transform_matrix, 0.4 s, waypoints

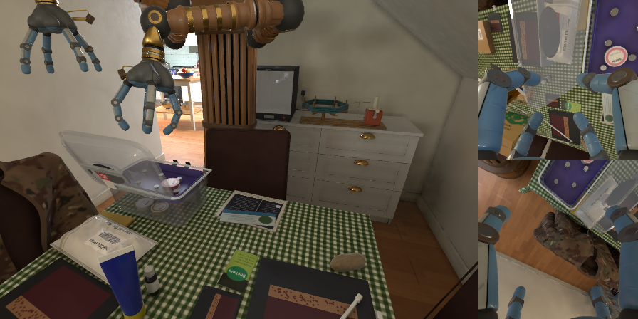R 766 -241 522, 5 5 -100, 98 -20 4, 195, tips 0 -110 179, 109 0 179, 0 109 179, -109 0 179. L 857 127 375, 36 -3 -93, -70 -66 -25, 87, tips 0 53 178, 54 0 179, 0 -54 179, -54 0 178. Camera 1386 584 572, -86 -29 -42, -32 95 -1
right matrix: 0.193 0.980 0.054 0.766 0.979 -0.196 0.048 -0.241 0.058 0.044 -0.997 0.522; gripper: 0.195; thumb: 0.000 -0.110 0.179; index: 0.109 0.000 0.179; middle: 0.000 0.109 0.179; ring: -0.109 0.000 0.179
left matrix: 0.612 -0.703 0.362 0.857 -0.748 -0.663 -0.025 0.127 0.258 -0.255 -0.932 0.375; gripper: 0.087; thumb: 0.000 0.053 0.178; index: 0.054 0.000 0.179; middle: 0.000 -0.054 0.179; ring: -0.054 0.000 0.178

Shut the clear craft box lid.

right matrix: 0.193 0.980 0.054 0.767 0.979 -0.196 0.050 -0.241 0.059 0.043 -0.997 0.522
left matrix: 0.608 -0.702 0.372 0.911 -0.749 -0.662 -0.025 0.124 0.264 -0.264 -0.928 0.381
